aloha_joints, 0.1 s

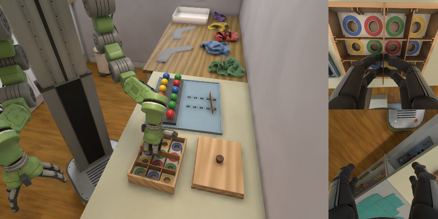R joints 14 -21 72 62 119 149 15, 459 -294 147, 0 0 -100, 0 100 0, 126, tips 18 -74 147, 18 74 147, -18 74 147, -18 -74 147. L joints -10 3 50 50 134 131 -95, 538 112 88, -4 -2 -100, 55 -83 0, 0, tips 18 6 145, 18 -6 145, -18 -5 145, -18 7 145. Torso joints 803. Base. Camera 958 -186 784, -56 48 -67, 64 77 0
[-0.168, 0.060, 0.866, 0.865, 2.336, 2.295, -1.650, 0.00, 0.018, 0.006, 0.145, 0.018, -0.006, 0.145, -0.018, -0.005, 0.145, -0.018, 0.007, 0.145, 0.249, -0.360, 1.250, 1.083, 2.080, 2.597, 0.260, 1.00, 0.018, -0.074, 0.147, 0.018, 0.074, 0.147, -0.018, 0.074, 0.147, -0.018, -0.074, 0.147, 0.803, 0.000, 0.000, 0.000]

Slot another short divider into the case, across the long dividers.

[-0.179, 0.045, 0.837, 0.893, 2.355, 2.244, -1.609, 0.00, 0.019, -0.024, 0.124, 0.018, 0.036, 0.111, -0.018, 0.037, 0.111, -0.018, -0.035, 0.112, 0.249, -0.358, 1.249, 1.082, 2.080, 2.597, 0.260, 1.00, 0.018, -0.074, 0.147, 0.018, 0.074, 0.147, -0.018, 0.074, 0.147, -0.018, -0.074, 0.147, 0.803, 0.000, 0.000, 0.000]
